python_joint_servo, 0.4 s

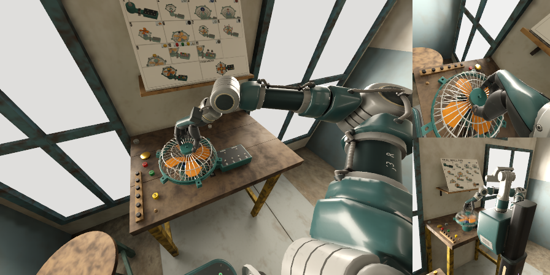R joints 111 61 -102 122 98 -54 26, 410 -86 166, -10 14 -98, 78 63 1, 25, tips 15 20 124, 15 77 125, 6 45 63, -10 43 56, -22 42 51. Torso joints 562. Base. Head -21 43. Camera 69 -33 498, 71 -26 -66, -36 -93 -2
arm.servo_j([1.942, 1.068, -1.777, 2.126, 1.716, -0.940, 0.453])
arm.gripper.move(0.025)
arm.move_thumb(0.015, 0.020, 0.124)
arm.move_index(0.015, 0.077, 0.125)
arm.move_middle(0.006, 0.045, 0.063)
arm.move_ring(-0.010, 0.043, 0.056)
arm.move_little(-0.022, 0.042, 0.051)
torso.move(0.562)
base.move(0.000, 0.000, 0.000)
head.move(-0.364, 0.759)

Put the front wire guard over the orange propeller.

arm.servo_j([1.934, 1.067, -1.778, 2.128, 1.708, -0.932, 0.456])
arm.gripper.move(0.010)
arm.move_thumb(0.016, 0.032, 0.122)
arm.move_index(0.016, 0.067, 0.123)
arm.move_little(-0.021, 0.042, 0.051)
